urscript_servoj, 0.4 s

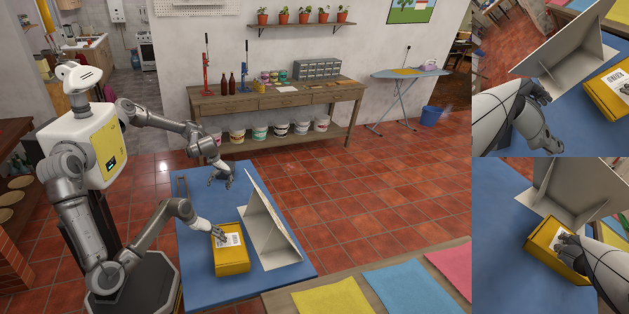R joints 22 34 -52 122 18 -87 52, 494 -126 869, -20 -5 -98, 95 23 -20, 38, tips 30 105 101, 29 155 105, 5 163 113, -19 156 105. L joints 48 39 -56 121 45 -103 94, 557 108 994, -29 -13 -95, -91 -28 32, 82, tips 11 -2 134, 25 -100 136, 6 -100 136, -11 -100 131. Torso joints 833. Base. Camera 696 -909 1821, -4 84 -54, 100 5 0
servoj([0.3777, 0.6000, -0.9161, 2.1217, 0.3190, -1.5153, 0.9123]) # right
rq_move(162) # right
set_thumb([0.030, 0.105, 0.101]) # right
set_index([0.029, 0.155, 0.105]) # right
set_middle([0.005, 0.163, 0.113]) # right
set_ring([-0.019, 0.156, 0.105]) # right
servoj([0.8320, 0.6842, -0.9724, 2.1174, 0.7786, -1.8015, 1.6384]) # left
rq_move(54) # left
set_thumb([0.011, -0.002, 0.134]) # left
set_index([0.025, -0.100, 0.136]) # left
set_middle([0.006, -0.100, 0.136]) # left
set_ring([-0.011, -0.100, 0.131]) # left
set_torso([0.833])
set_base([0.000, 0.000, 0.0000])

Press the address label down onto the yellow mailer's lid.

servoj([0.4105, 0.5747, -0.9115, 2.0481, 0.3422, -1.4892, 0.8934]) # right
rq_move(160) # right
set_thumb([0.031, 0.104, 0.102]) # right
set_index([0.029, 0.155, 0.104]) # right
set_middle([0.005, 0.165, 0.110]) # right
set_ring([-0.019, 0.156, 0.106]) # right
servoj([0.8315, 0.6844, -0.9725, 2.1195, 0.7780, -1.8027, 1.6396]) # left
rq_move(55) # left
set_thumb([0.010, -0.002, 0.134]) # left
set_index([0.024, -0.100, 0.136]) # left
set_ring([-0.011, -0.101, 0.131]) # left
